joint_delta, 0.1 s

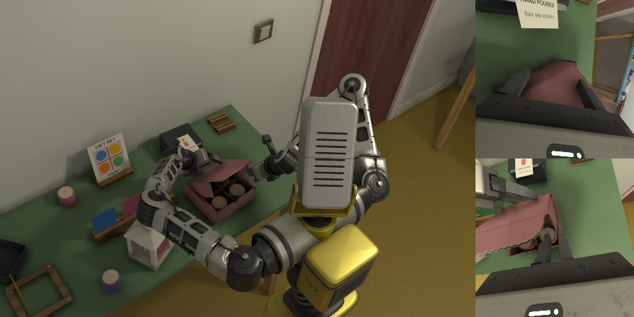R joints 119 31 -128 137 -129 66 115, 397 -105 153, 59 5 -80, 5 -100 -3, 15. L joints 89 19 -112 70 -47 40 7, 540 -22 83, 6 -65 -76, -36 -72 59, 92. Torso joints 454. Base. Camera -432 717 1592, 48 -43 -76, -60 -80 7

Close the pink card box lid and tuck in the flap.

R501558506510517493438494 L501498496502496501501500
